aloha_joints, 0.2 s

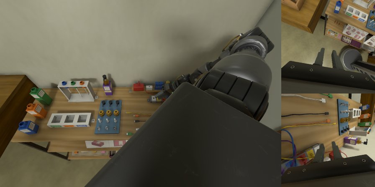R joints -8 85 -55 99 7 17 -44, 335 -490 134, 52 49 -70, 45 54 71, 25. L joints 76 89 -77 105 -61 11 71, 454 534 357, 40 -30 -87, -60 -80 0, 25. Torso joints 906. Base. Head -48 53. Camera 100 -55 814, 40 -45 -80, -74 -67 0
[1.328, 1.560, -1.343, 1.828, -1.070, 0.183, 1.234, 0.22, -0.145, 1.481, -0.961, 1.733, 0.129, 0.291, -0.760, 0.23, 0.906, 0.000, 0.000, 0.000, -0.837, 0.927]

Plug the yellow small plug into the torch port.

[1.328, 1.560, -1.343, 1.827, -1.069, 0.184, 1.233, 0.22, -0.103, 1.415, -0.965, 1.760, 0.132, 0.248, -1.205, 0.23, 0.906, 0.000, 0.000, 0.000, -0.836, 0.927]
